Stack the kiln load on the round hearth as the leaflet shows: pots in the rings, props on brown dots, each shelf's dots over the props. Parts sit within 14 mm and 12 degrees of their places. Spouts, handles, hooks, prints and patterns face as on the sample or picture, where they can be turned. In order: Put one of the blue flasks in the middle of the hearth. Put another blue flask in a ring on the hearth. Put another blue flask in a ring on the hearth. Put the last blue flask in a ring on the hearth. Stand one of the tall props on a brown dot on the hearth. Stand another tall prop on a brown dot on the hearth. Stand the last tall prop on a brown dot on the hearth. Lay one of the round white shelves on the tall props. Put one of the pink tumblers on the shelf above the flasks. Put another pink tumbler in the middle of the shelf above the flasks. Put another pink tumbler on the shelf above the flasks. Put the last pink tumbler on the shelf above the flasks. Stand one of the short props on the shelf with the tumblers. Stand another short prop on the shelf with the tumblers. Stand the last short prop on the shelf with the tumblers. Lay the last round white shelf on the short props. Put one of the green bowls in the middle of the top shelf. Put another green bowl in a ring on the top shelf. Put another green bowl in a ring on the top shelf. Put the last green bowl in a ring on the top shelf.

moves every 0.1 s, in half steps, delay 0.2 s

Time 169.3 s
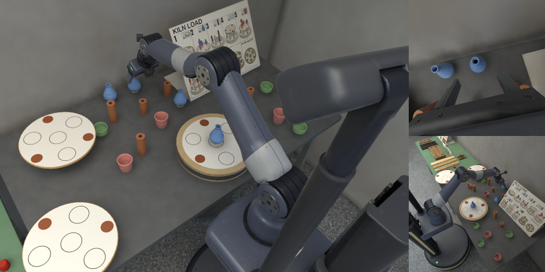C549 R450717511469588535574499568076e518638427

R475574527
R481558523500500500489
R488538516
R493524509
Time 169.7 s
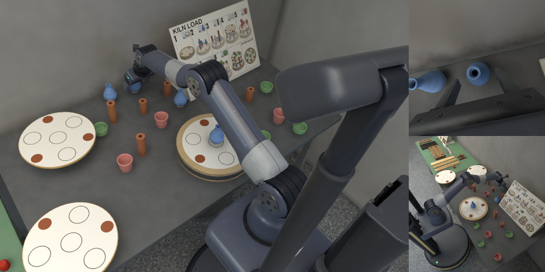C549 R444734517469588535574499568076e512653434

hold
R500500500
R502498500502500502483
hold
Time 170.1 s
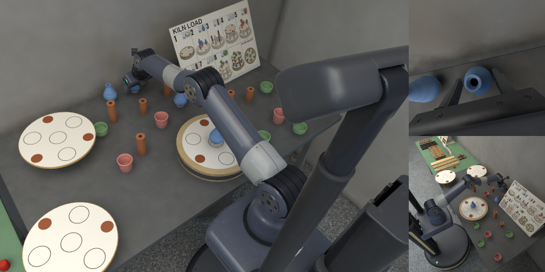C549 R442738519469588535574499568065e511661436

R502496498500500500500
R502496498500500500494
hold
hold
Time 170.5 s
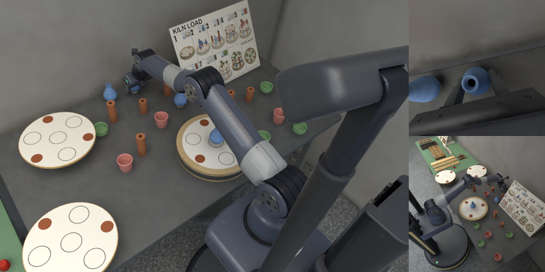C549 R442739519469588535574499568051e511661436

R502496500
R500484500
R502466498500498500500
R512444486500496500500
R525426475500492500500
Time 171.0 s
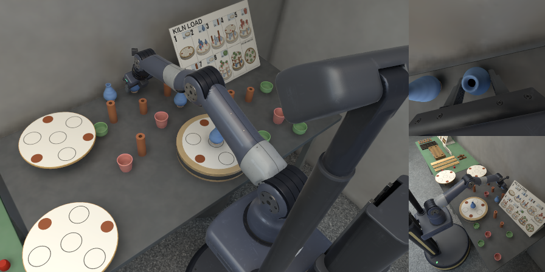C549 R442737519469588536574499568051e511660435

R540424454500486500500
R554438436498482500500
R563450427498480500500
R566462423500478498500
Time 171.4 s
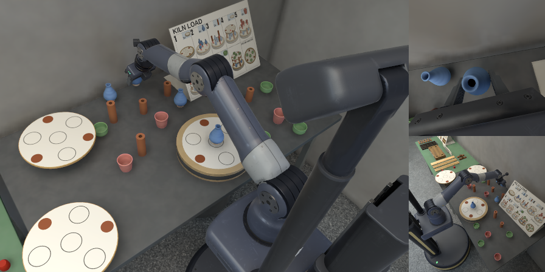C549 R445725515467588534570499571051e516644431

R568472418500480498500
R572480416498480500500
R572486416498480500500
R572490416500480500500
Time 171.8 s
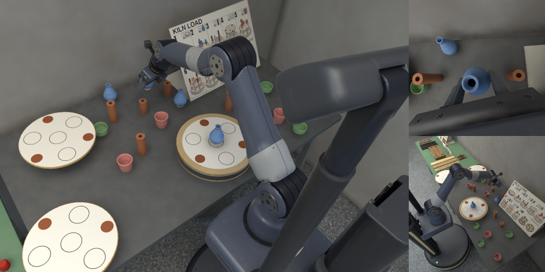C549 R461715497462588528557499582051e527624420

R570494418500482498500
R572496418500480498500
R574500416498480500500
R572504416498480500500
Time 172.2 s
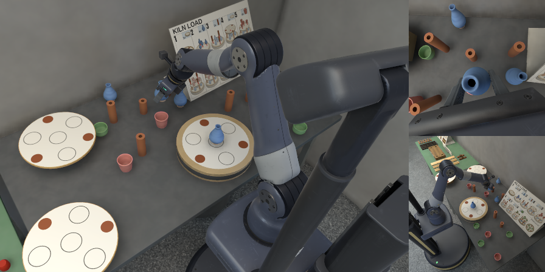C549 R474713481458588523546499589051e538611409

R570510418500480498500
R570516418500480498500
R565522425498482500500
R554528436498484500500
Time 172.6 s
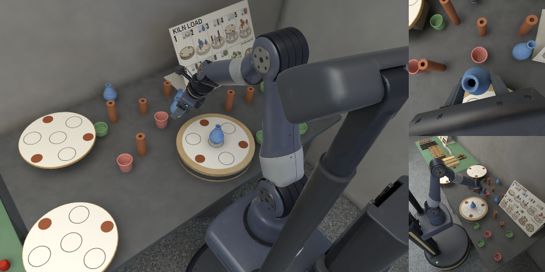C549 R491714460455588516531499595051e548604399

R537528459
R519522479500496500500
R509514491
hold
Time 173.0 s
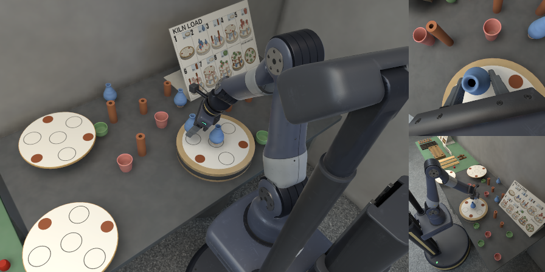C549 R502719447454588510520499598051e552602394

hold
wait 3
R498498500
hold
R500500500
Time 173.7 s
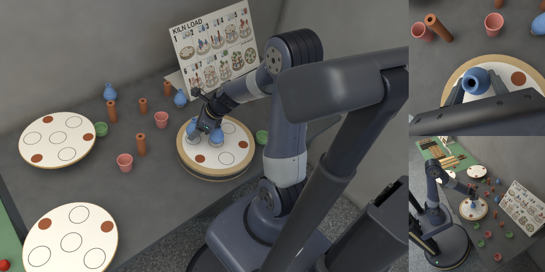C549 R504722446454588510519499598051e552602395

hold
hold
R502508502
R502518502
R502520502
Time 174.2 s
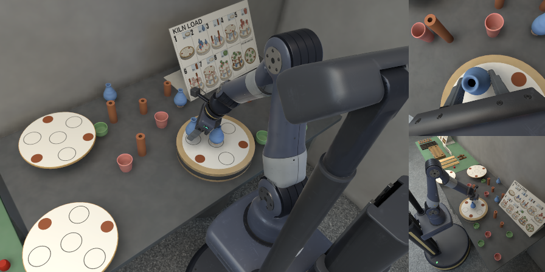C549 R503722446454588510519499598051e552602395

R504518501
R502514500
R500510500500500500519
hold
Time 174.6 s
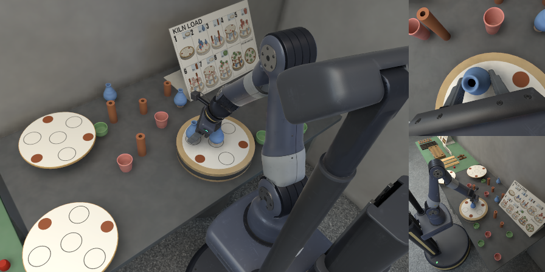C549 R504726447454588510519499598051e550604399

R502500500
hold
R502496500
R510484497
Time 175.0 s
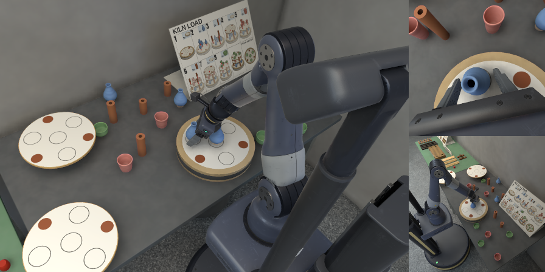C549 R504727447454588510519499598070e550604400

R520464495
R533436494
R539416493500500500506
R526414501500502500500
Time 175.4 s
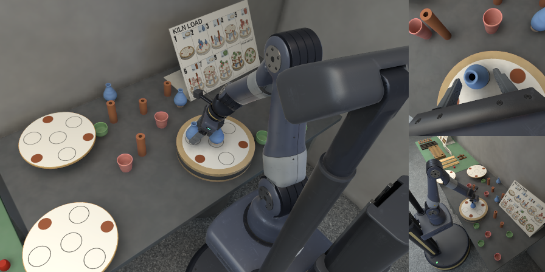C549 R507722446454588510519499598070e552602397

R502422514500504500500
R462446533500508498500
R426470550500512500500
R407488557500512500500
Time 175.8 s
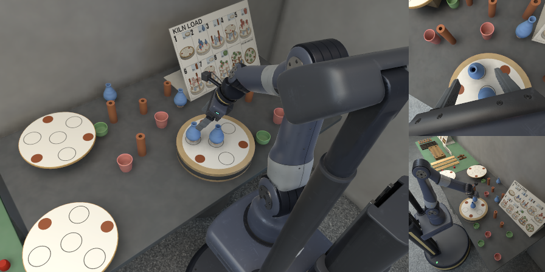C549 R511706446454588511521499598076e560598381

R407494557500512500500
R406496555500514502500
R406500555500514502500
R407504557500514502500
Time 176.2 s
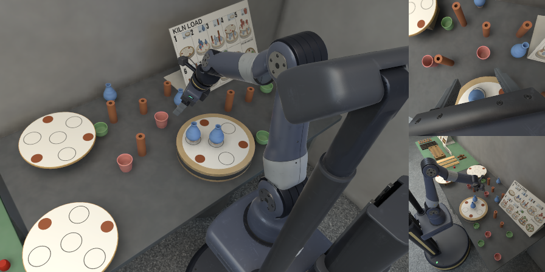C549 R490701459456589515531499595076e553600390

R409504556500514502500
R408506555500512502500
R408510555502512500500
R410514552502514500500
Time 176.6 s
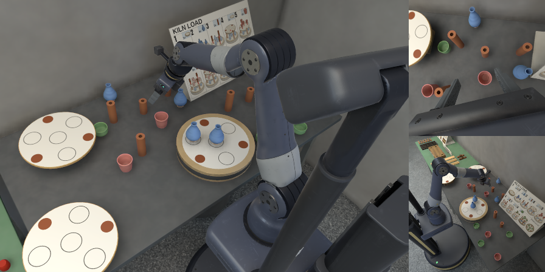C549 R472702470457588519540500592076e540607401

R408516553500514502500
R410522554500512502500
R414526554502512502500
R418534551502514502500
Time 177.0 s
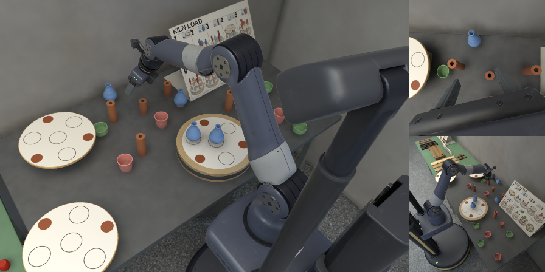C549 R452705482460589523549499587076e526618411

R427540544500512502500
R452536531
R474526518
R491512507
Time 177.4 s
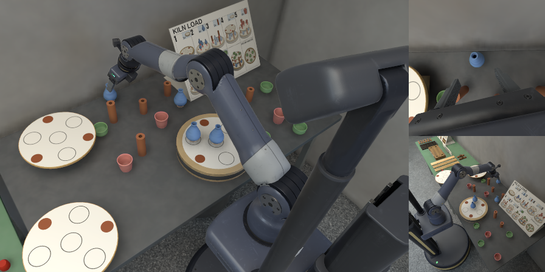C549 R432713494462588527557499582076e513635420

hold
R502498500500502500500
hold
hold
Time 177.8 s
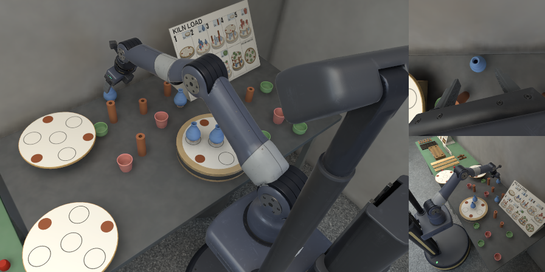C549 R430716496462588528557499582076e510641422

hold
hold
R504498499
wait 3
R495514505
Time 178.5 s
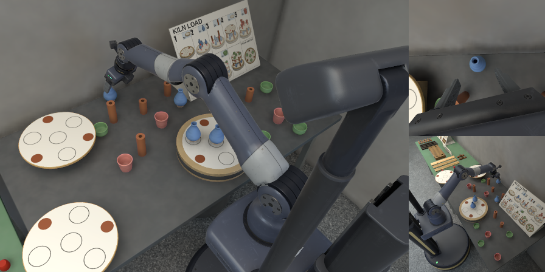C549 R430716496462588528558499581076e510641422

R487534510
R476560517
R469576524
R469574522
R476558517502500502489
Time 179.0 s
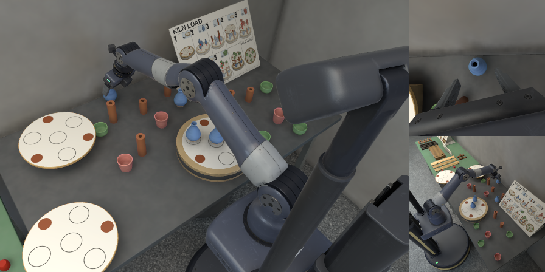C549 R427723498462588528558499581076e506648425

R485538512
R493520507
R496508503
hold
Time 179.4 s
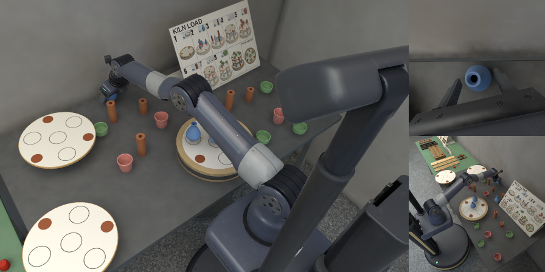C549 R421736502462588528558499581070e502664429

hold
R502496500500500500483
hold
hold
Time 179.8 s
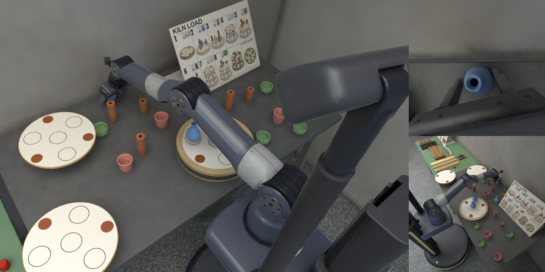C549 R420738503462588528558499581065e501666429

hold
R502496500500500500495
R502484500
R506468499500498500500
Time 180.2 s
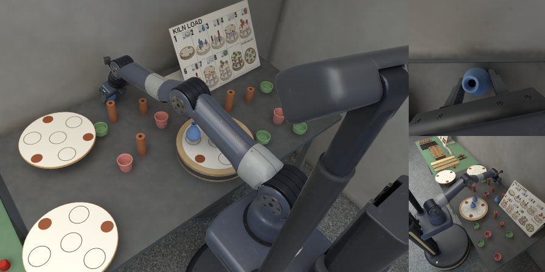C549 R420738503462588528558499581051e501666429

R521442493500492500500
R540428485500486500500
R563428475500478500500
R583442469498470500500
